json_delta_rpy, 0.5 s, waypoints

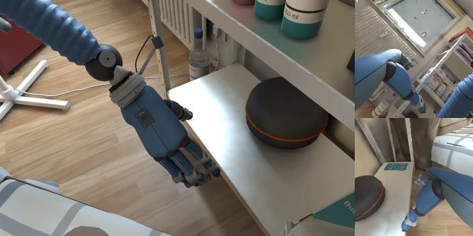R 452 -689 80, 42 -38 -83, -81 -56 -16, 154, tips 27 -18 196, 37 168 198, 7 168 200, -22 168 194. L 588 -163 379, -7 -99 12, -91 1 -42, 154, tips 26 17 196, 37 -167 199, 7 -168 200, -22 -169 194. Camera 16 -829 676, 62 27 -73, 31 -95 -9

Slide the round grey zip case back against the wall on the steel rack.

{"right": {"position": {"x": -4.5, "y": 4.0, "z": -0.9}, "rotation": {"roll": 0.5, "pitch": 0.7, "yaw": -0.2}, "thumb": {"thumb_x": 0.0, "thumb_y": 0.2, "thumb_z": 0.1}, "index": {"index_x": 0.2, "index_y": 0.0, "index_z": 0.1}, "middle": {"middle_x": 0.0, "middle_y": 0.2, "middle_z": 0.0}, "ring": {"ring_x": 0.0, "ring_y": 0.2, "ring_z": -0.1}}, "left": {"position": {"x": 0.2, "y": 0.0, "z": 0.0}, "rotation": {"roll": 0.1, "pitch": 0.0, "yaw": 0.0}}}
